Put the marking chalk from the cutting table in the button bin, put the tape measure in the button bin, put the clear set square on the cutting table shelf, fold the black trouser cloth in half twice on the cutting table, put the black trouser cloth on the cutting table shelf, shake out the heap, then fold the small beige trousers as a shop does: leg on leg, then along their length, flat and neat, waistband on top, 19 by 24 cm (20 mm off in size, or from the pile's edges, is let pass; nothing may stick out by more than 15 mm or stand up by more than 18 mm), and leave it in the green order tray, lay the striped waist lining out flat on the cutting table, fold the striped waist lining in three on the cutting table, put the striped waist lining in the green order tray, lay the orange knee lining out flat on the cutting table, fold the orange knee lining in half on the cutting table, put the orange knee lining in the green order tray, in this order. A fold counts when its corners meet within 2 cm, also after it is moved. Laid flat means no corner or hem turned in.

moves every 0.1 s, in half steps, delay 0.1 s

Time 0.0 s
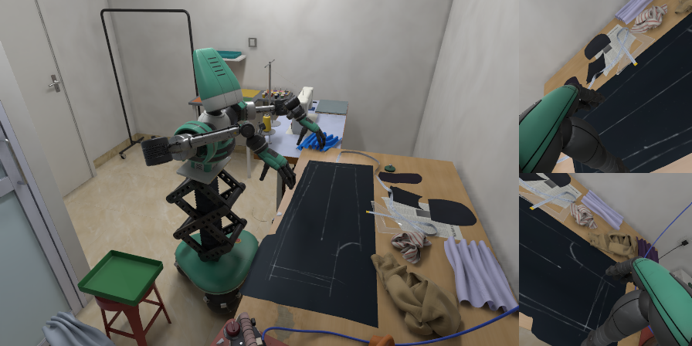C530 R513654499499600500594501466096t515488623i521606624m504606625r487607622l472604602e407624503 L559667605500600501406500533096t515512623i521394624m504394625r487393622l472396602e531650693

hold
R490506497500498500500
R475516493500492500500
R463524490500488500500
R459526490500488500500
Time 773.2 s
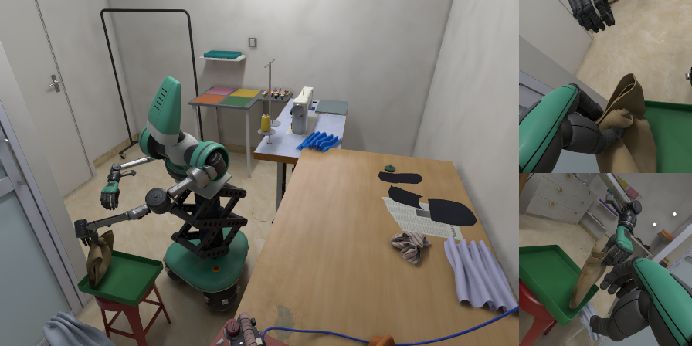C530 R301754598504590457509456410042t515519624i521575626m504575625r488576622l472578609e352723700 L301763536497600506543507410001t529465625i518444627m505452625r488456620l472451609e387700535

L510520499502498502500e510508495
L506512501e506506495
hold
hold
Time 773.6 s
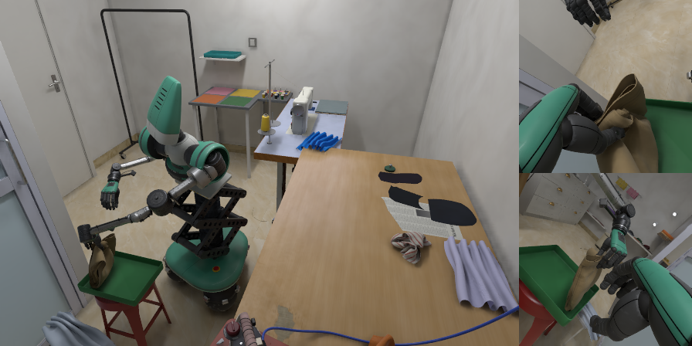C530 R301754598504590457509456410042t515519624i521575626m504575625r488576622l472578609e352723700 L302767536495600508544509411001t529465625i518444627m505452625r488456620l472451609e388702535

hold
hold
hold
L500498500
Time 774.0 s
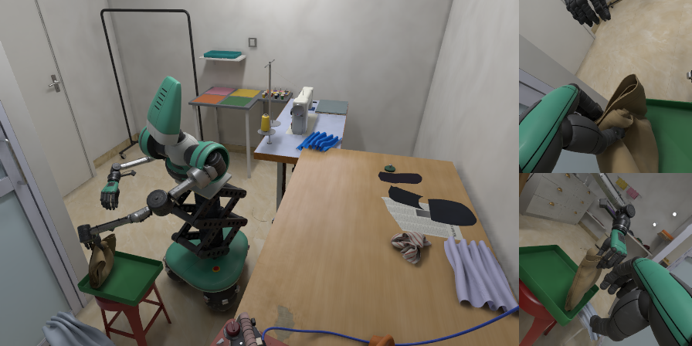C530 R301754598504590457509456410042t515519624i521575626m504575625r488576622l472578609e352723700 L302767536495600508544509411001t529465625i518444627m505452625r488456620l472451609e388702535

hold
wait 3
L502498500
L508502497500498500500
L514506497502496502500
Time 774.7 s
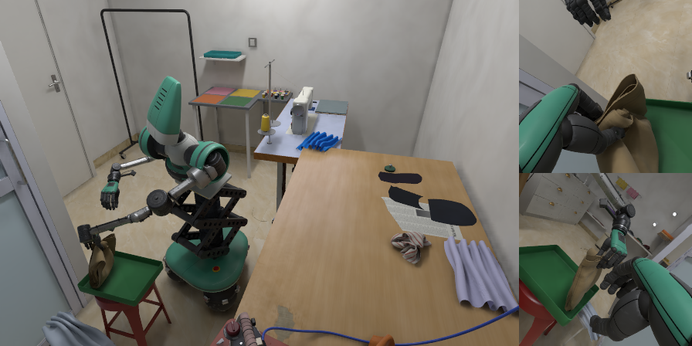C530 R301754598504590457509456410042t515519624i521575626m504575625r488576622l472578609e352723700 L302767536495600508544509411001t529465625i518444627m505452625r488456620l472451609e388702534

L523510494506494503500
L531514493506492503500
L535516492506492503500e552522462
L533516492508492503500e551520468
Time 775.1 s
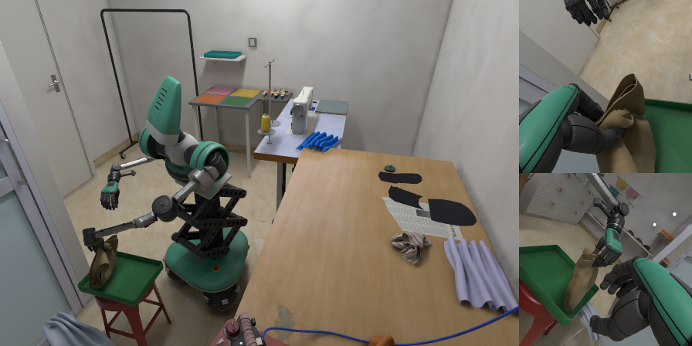C530 R301754598504590457509456410042t515519624i521575626m504575625r488576622l472578609e352723700 L307770535494599510548512413001t529465625i518444627m505452625r488456620l472451609e396707528

L533518492509492505500e548522475
L531520493507490505500
L531518493507490505500
L532520495508490503500
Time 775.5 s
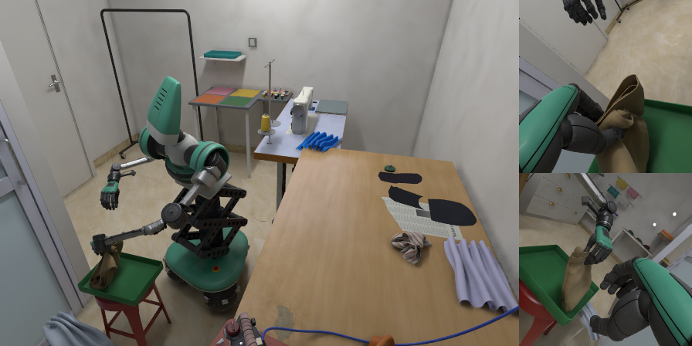C530 R301754598504590456509456411042t515519624i521575626m504575625r488576622l472578609e352723700 L313774533489598515553518417002t529465625i518444627m505452625r488456620l472451609e407712522

L531520493508490503500
L531522493507492505500
L530524495507492505500
L528524495507492505500
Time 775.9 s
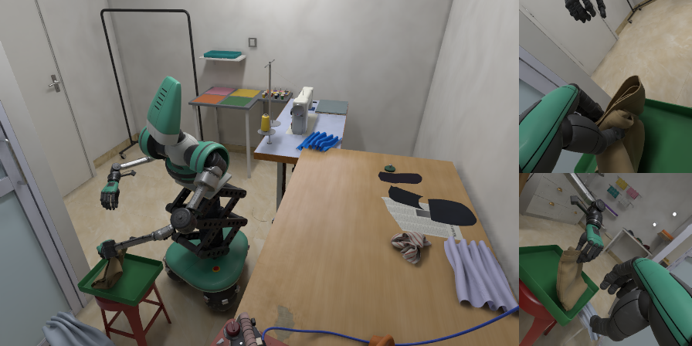C530 R301754598504590457509456410042t515519624i521575626m504575625r488576622l472578609e352723700 L320778532485597519558524422002t529465625i518444627m505452625r488456620l472451609e416717520

L528526495507490505500
L528526495507490505500
L528526497507492505500
L526524497507492505500
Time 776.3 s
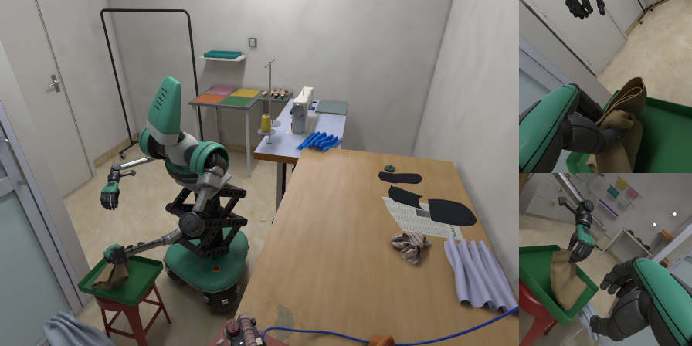C530 R301754598504590457509456411042t515519624i521575626m504575625r488576622l472578609e352723700 L325783531481596522562529427002t529465625i518444627m505452626r488456620l472451609e424721520

L522522496505494506500
L516516498504494504500
hold
L502500500
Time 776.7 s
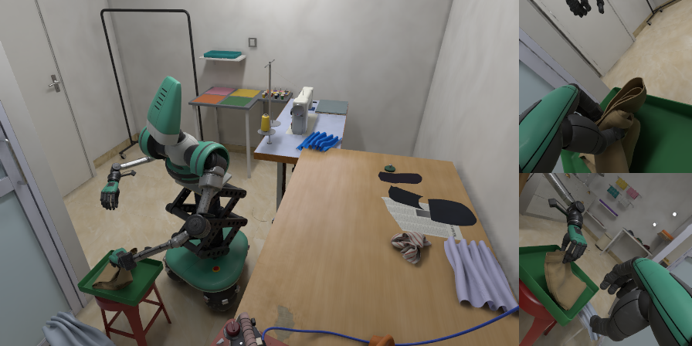C530 R301754598504590457509456410042t515519624i521575626m504575625r488576622l472578609e352723700 L330789530476594525564535432002t528465625i518444627m505452626r488456620l472451609e430725521

hold
hold
L506502497500500502500
L512506495
L517510492502500504500
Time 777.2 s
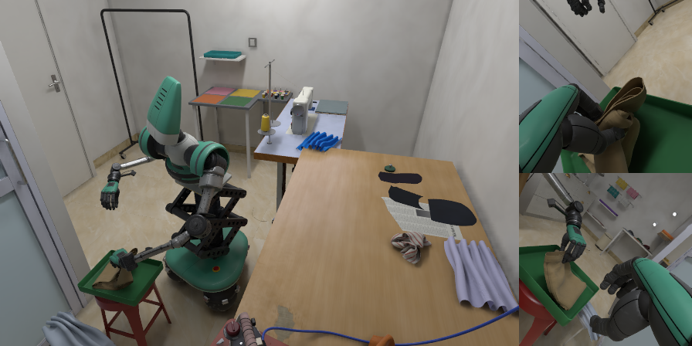C530 R301754598504590457509456410042t515519624i521575626m504575625r488576622l472578609e352723700 L330789530475593526565536433002t528465625i518444627m505452626r488456620l472451609e430725521

L519510490504500504500
L521512488504500504500e510502499
L521514488504500504500
L521516490504500504500
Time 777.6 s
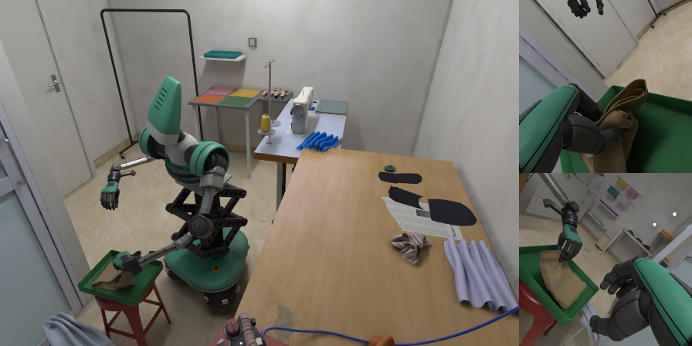C530 R301754598504590457509456410042t515519624i521575626m504575625r488576622l472578609e352723700 L334792528473592528564539433002t528465625i518444627m505452626r488456620l472451609e432726522

L519516492504498504500
L519516490504498504500
L519518490504498504500
L517518492502498504500
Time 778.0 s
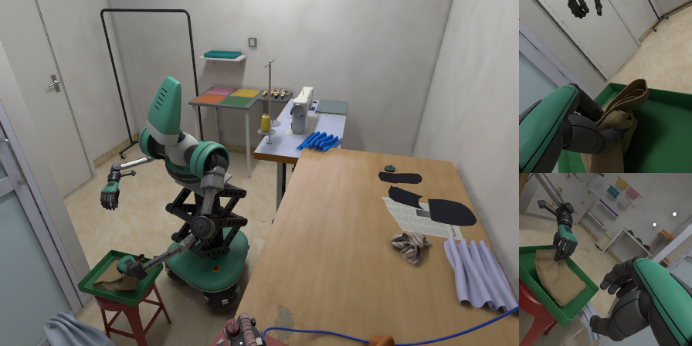C530 R301754598504590457509456410042t515519624i521575626m504575625r488576622l472578609e352723700 L338795526470590531563543435002t528465625i518444627m505452626r488456620l472451609e434728523

L517520494502498504500
L517520494504498504500
L514520495504498504500
L512518495502498504500
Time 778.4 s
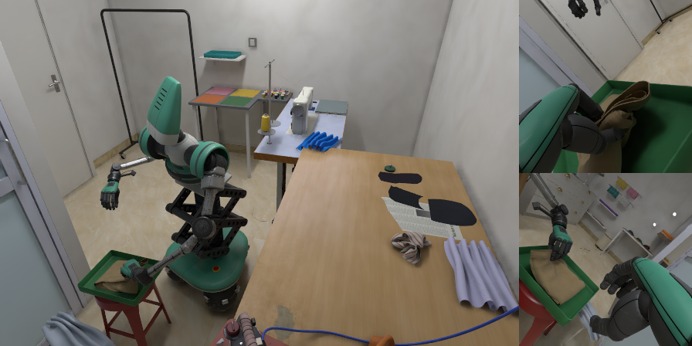C530 R301754598504590457509456410042t515519624i521575626m504575625r488576622l472578609e352723700 L342799524467589533563546437002t528465625i518444627m505452626r488456620l472451609e435730525

L510512497502498502500
L504506500
hold
hold
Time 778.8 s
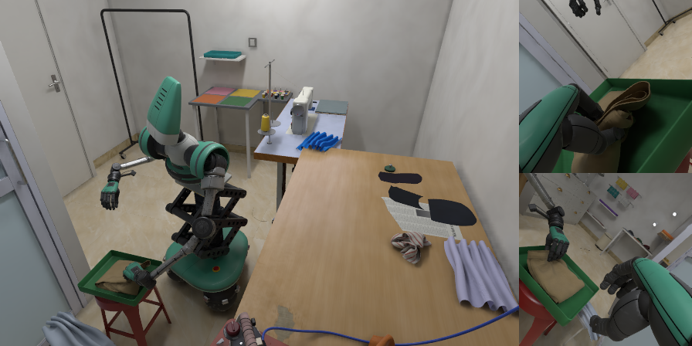C530 R301754598504590457509456410042t515519624i521575626m504575625r488576622l472578609e352723700 L343802524465588534563548439002t528465625i518444627m505452626r488456620l472451609e434731526

hold
hold
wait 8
R503506488502500500500t500496500i500505500m500504500r500504500l500504500
R505514473504500500500t500492500i500508500m500508500r500508500l501506500
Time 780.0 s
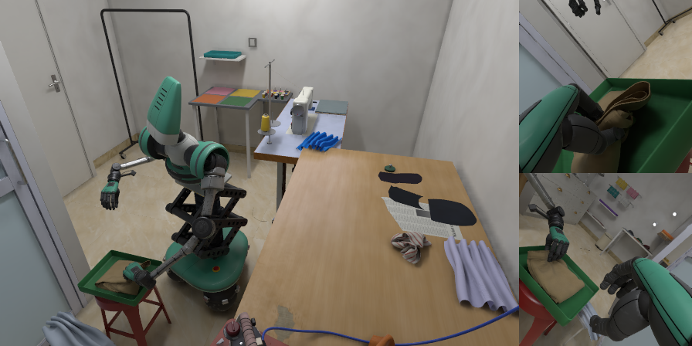C530 R301754598504590457509456410042t515519624i521575626m504576625r488576622l472578609e352723700 L343802524466588534563548439002t528465625i518444627m505452626r488456620l472451609e434731526

R508522457508500501500m500507500
R510528445510502501500l500504500
R512530438510502501500
R512530438508500501500
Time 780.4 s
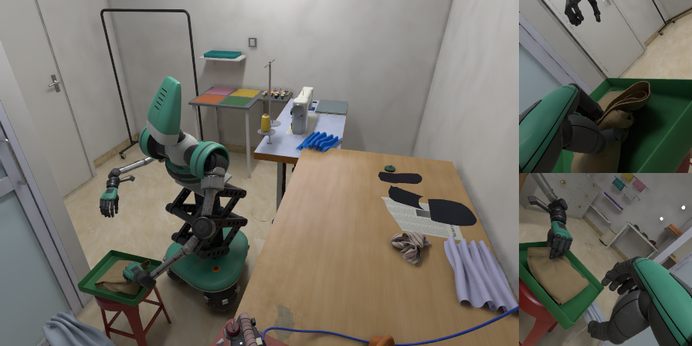C530 R303758590504592462509461408056t515511624i521582626m504583625r487583622l473584609e344724698 L343802524466588533563548439002t528465625i518444627m505452626r488456620l472451609e434731526

R512532440508500501500l500501500
R512532440510500501500
R512532438510500501500
R512530438510500503500
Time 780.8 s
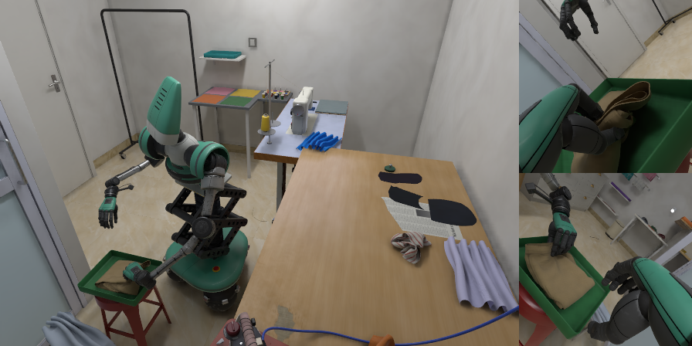C530 R305767575504595470509470405057t515511624i521583626m504583625r487584622l473586609e334728690 L343802524466588533563548439002t528465625i518444627m505452626r488456620l472451609e434731526

R514534442510502501500
R514536444510502501500
R516538446508504501500
R517540448510504501500
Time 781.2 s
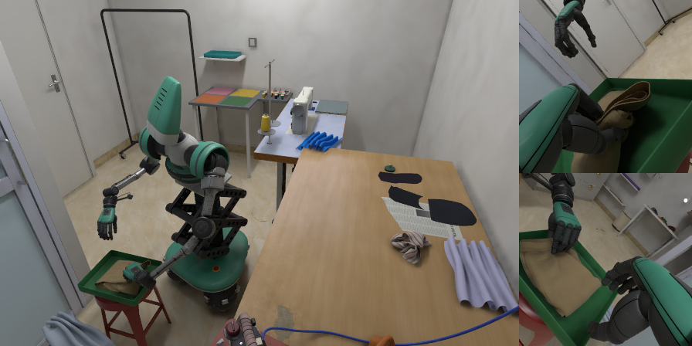C530 R308773565503597477509477403057t515511624i521583626m504583625r487584622l473586609e329735678 L343802524466588533563548439002t528465625i518444627m505452626r488456620l472451609e434731526

R519542448510504501500
R517542448510504501500
R517542448510504501500
R517542448510504501500
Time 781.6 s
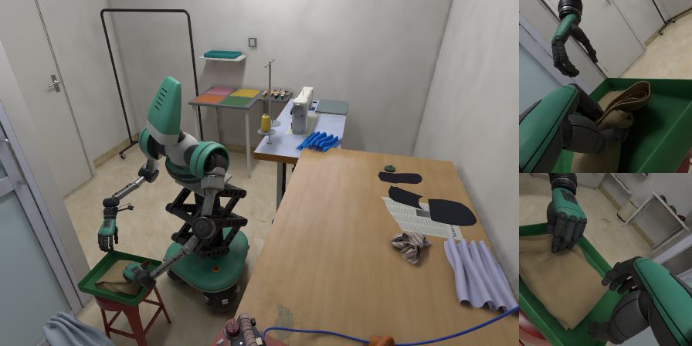C530 R311784552501599486506485401057t515511624i521583626m504583625r487584622l473586609e329741665 L343802524466588533563548439002t528465625i518444627m505452626r488456620l472451609e434731526

R519542448510504501500
R517542450510504501500
R514546458508502501500
R513550466506502501500
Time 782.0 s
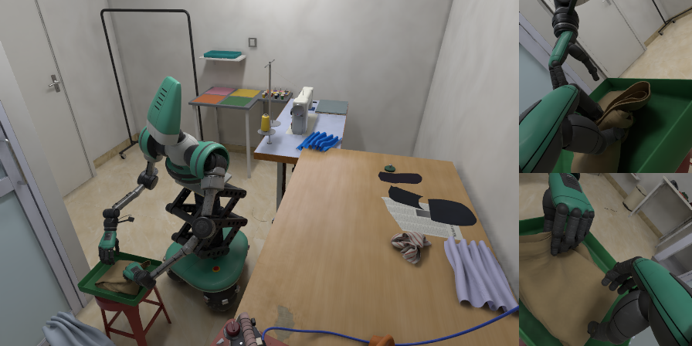C530 R315793542501600494503494400057t515511624i521583626m504583625r487584622l473586609e332745652 L343802524466588533563548439002t528465625i518444627m505452626r488456620l472451609e434731526

R508546479504502502500
R505536489
R502518498
R502504500500500500500
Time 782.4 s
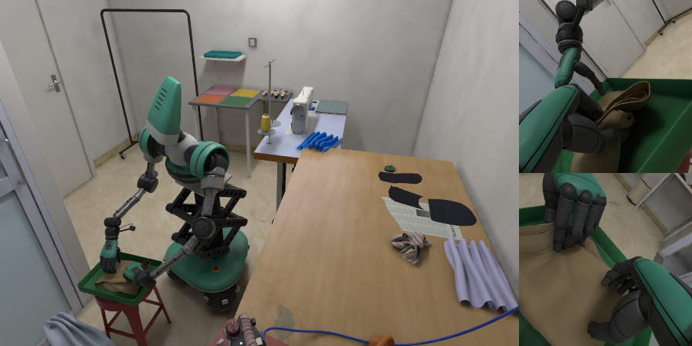C530 R316802538500600497503497400057t515511624i521583626m504583625r487584622l473586609e333746645 L343802524466588534563548439002t528465625i518444627m505452626r488456620l472451609e434731526

Re508502497
hold
hold
hold
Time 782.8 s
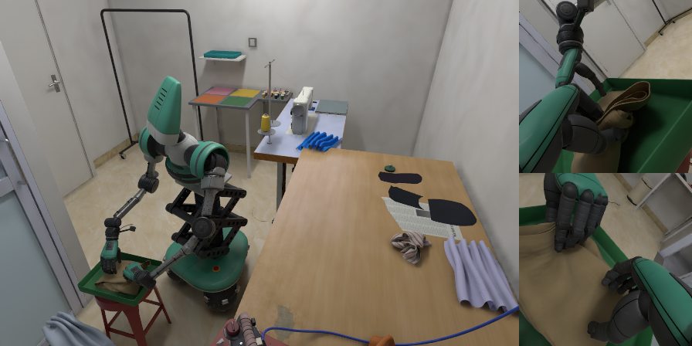C530 R316802538500600497503497400057t515511624i521583626m504583625r487584622l473586609e335746644 L343802524466588534563548439002t528465625i518444627m505452626r488456620l472451609e434731526

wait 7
R500506500
R500510500
R500512500
R500510500
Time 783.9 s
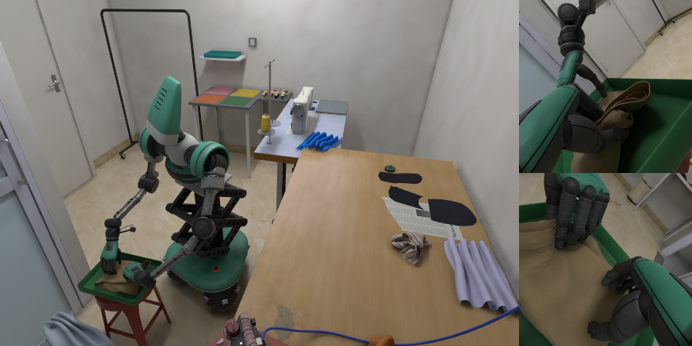C530 R316804538500600497503497400057t515511624i521583626m504583625r487584622l473586609e335746644 L343802524466588534563548439002t528465625i518444627m505452626r488456620l472451609e434731526

R500510500
R500510500
R502508500
hold
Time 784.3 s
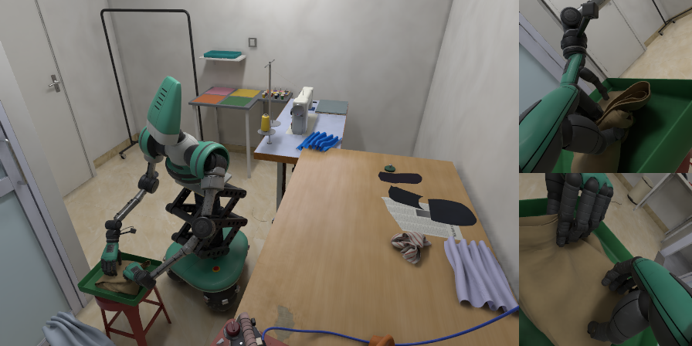C530 R316806538500600497503497400057t515511624i521583626m504583625r487584622l473586609e335747644 L343802524466588534563548439002t528465625i518444627m505452626r488456620l472451609e434731526

hold
hold
R500502502
R500504502
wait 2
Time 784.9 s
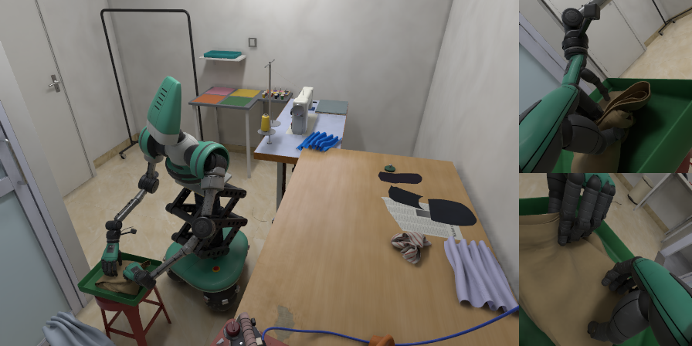C530 R316807538500600497503497400057t515511624i521583626m504583625r487584622l473586609e335747644 L343802524466588534563548439002t528465625i518444627m505452626r488456620l472451609e434731526

hold
R500502500
R500506500
hold
hold
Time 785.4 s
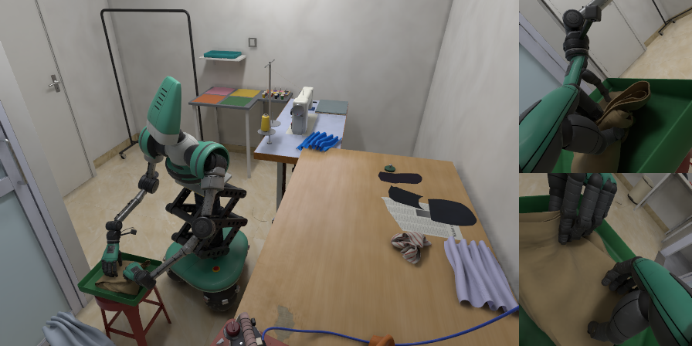C530 R316808538500600497503497400057t515511624i521583626m504583625r487584622l473586609e335747644 L343802524466588534563548439002t528465625i518444627m505452626r488456620l472451609e434731526

hold
R500502500
R500504500
R500504500
hold
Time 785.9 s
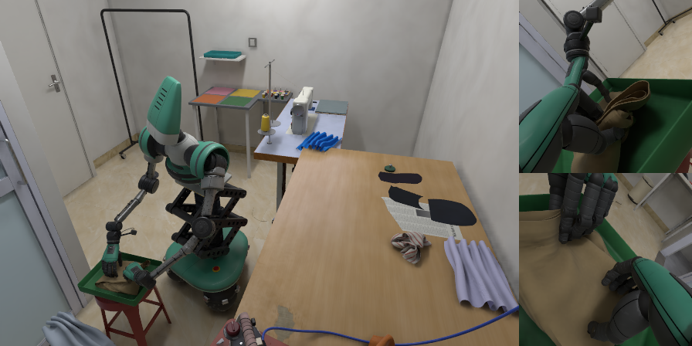C530 R316808538500600497503497400057t515511624i521583626m504583625r487584622l473586609e335747643 L343802524466588534563548439002t528465625i518444627m505452626r488456620l472451609e434731526

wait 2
R500502500
R500504500
R500504500
hold
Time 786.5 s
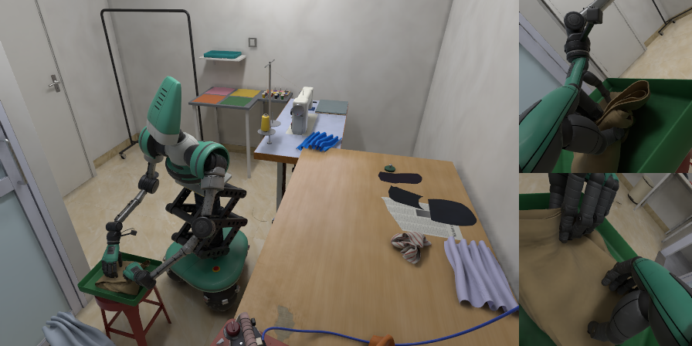C530 R316809538500600497503497400057t515511624i521583626m504583625r487584622l473586609e335747643 L343802524465588534563548439002t528465625i518444627m505451626r488456620l472451609e434731526

hold
hold
Ri500500499
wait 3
R498500500
R494500501i500500501 L496500500
R490502503 L492500501
R488502503 L490500501
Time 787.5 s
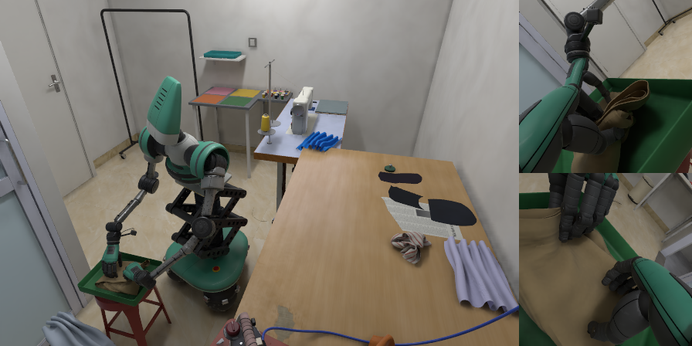C530 R316809538500600497503497400057t515511624i521583625m504583625r487584622l473586609e335747643 L343802524465588534563548439002t528465625i518444627m505451626r488456620l472451609e434731526

R488500501i499499500 L490502501
R486500501i499499500 L488502503
R486500501 L488500503
R486500501t499500500 L490500501
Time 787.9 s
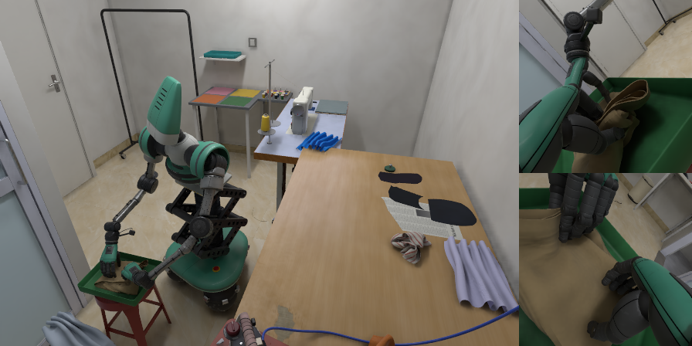C530 R314809538500600497503497400057t515511624i521583625m504583625r488584622l473586609e334746643 L341803524466588534563548439002t528465625i518444627m505451626r488456620l472451609e431731527

R486500503 L488502501
R488500503 L488502503
R490500501 L490502503
R492500501 L494500501
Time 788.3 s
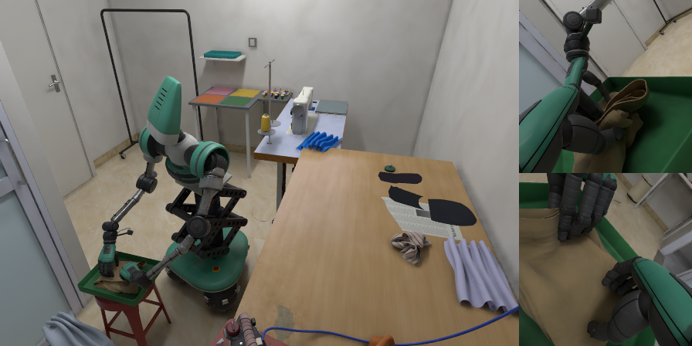C530 R311809539500600497503497400057t516511624i521583625m504583625r488584622l473586609e332746643 L338803525466588534563548439002t528465625i518444627m505452626r488456620l472451609e428731528

L496500500
hold
Rt498500500i500499500
hold
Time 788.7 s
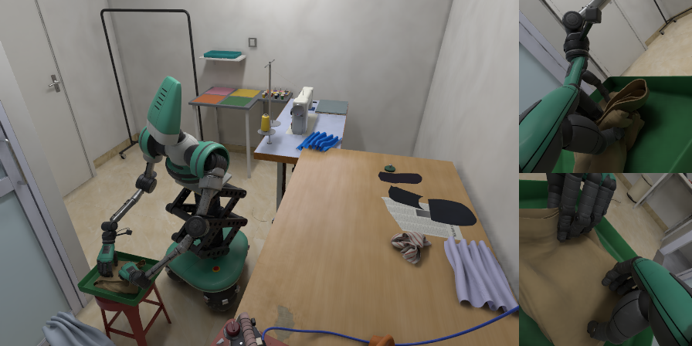C530 R310809539500600497503497400057t515511624i521583625m504583625r488584622l473586609e332746643 L338803525466588534563548439002t528465625i518444627m505452626r488456620l472451609e427730528

hold
hold
Rt499499500i501500500
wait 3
L500500500
hold
hold
R500486500i499500500
R498474502
R498468502
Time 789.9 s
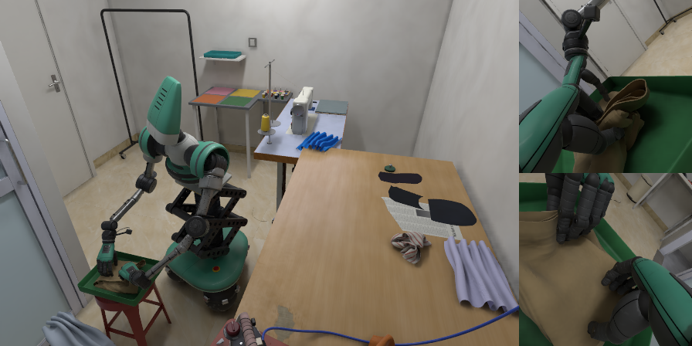C530 R310808539500600497502497400057t515511624i521583625m504583625r488584622l473586609e332746643 L338803525466588534563548439002t528465625i518444627m505452626r488456620l472451609e427731528

R500468502
R500478500t501500500
hold
hold
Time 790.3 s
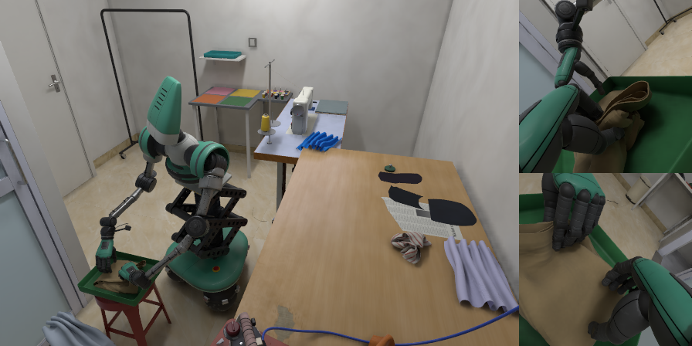C530 R310802539500600497502497400058t515510624i521583625m504583625r488584622l473586609e331745645 L338803525466588534563548439002t528465625i518444627m505452626r488456620l472451609e427730528

hold
R500498502
R497490510498500500500 L498494502
R496482521496498500500 L496486502498500498500
R494470535494498501500 L494478503496502496500
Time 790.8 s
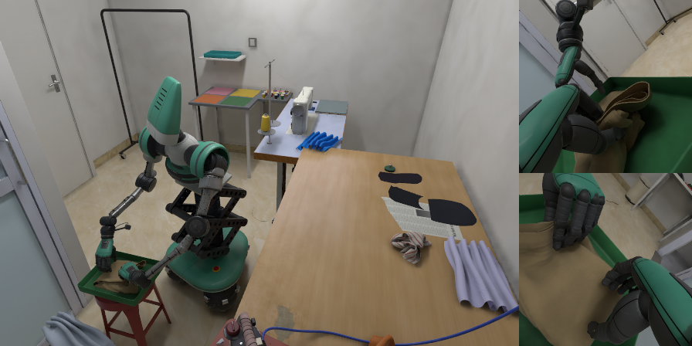C530 R309802540500600496503496400058t515510624i521583625m504583625r488584622l473586609e331745646 L337803525466588534563548439002t528465625i518444627m505452626r488456620l472451609e428730528

R491464545492498499500 L492472503496502496500
R491460549490498499500 L490470503496502496500e512486481
R491458549490498499500 L490470503496502496500e510484481
R491458547492496499500 L490468503496502496500
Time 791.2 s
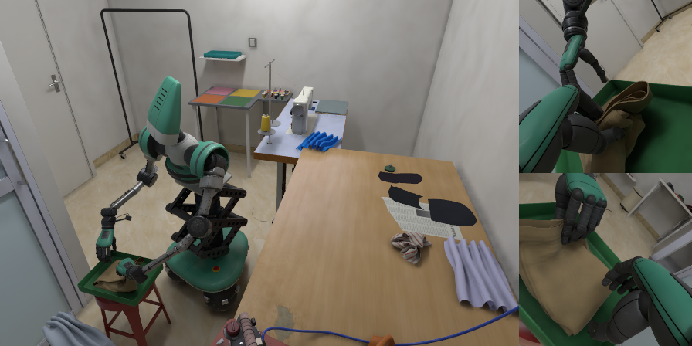C530 R308793550500599489504489401058t515510624i521583625m504583625r488584622l473586609e329743657 L336797525469590531563543436002t528465625i518444627m505452626r488456620l472451609e430729525

R491458547492496499500 L490468505496502496500
R491460549490498499500 L486466505493504495500
R491462551490498499500 L483464506493506493500
R491464551488498499500 L477460506491508493500
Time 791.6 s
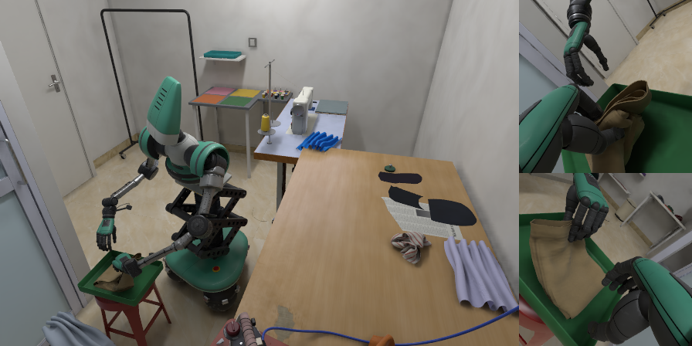C530 R306784560501598482506482402058t515510624i521583625m504583625r488584622l473586609e328739670 L333791526473592527563538432002t528465625i518444627m505452626r488456620l472451609e431725521

R492464553488496499500e504468560 L471458509491512493500
R492464553488496499500 L469456511491512491500
R492466553488498497500 L471456511489512491500
R492466553488498497500 L471458511489512493500
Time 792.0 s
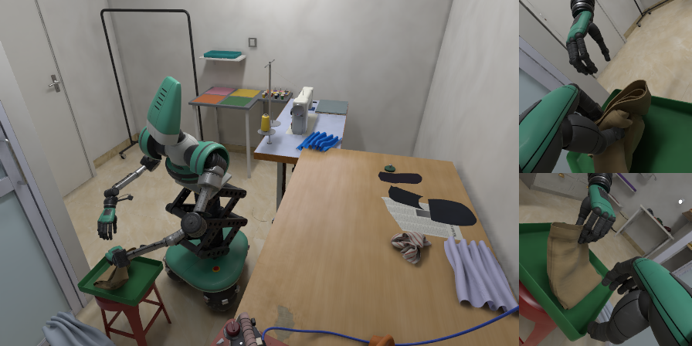C530 R304777571502596473508473404058t515510624i521583625m504583625r488584622l473586609e329732683 L328782528481596523560529425002t529465625i518444627m505452626r488456620l472451609e426720519

R492466553488496499500 L469456511489512493500
R493466551490498499500 L463456512489514491500
R497470549492500499500 L457456513487518491500e434458505
R499470546492500499500 L453456515487520491500e427456512
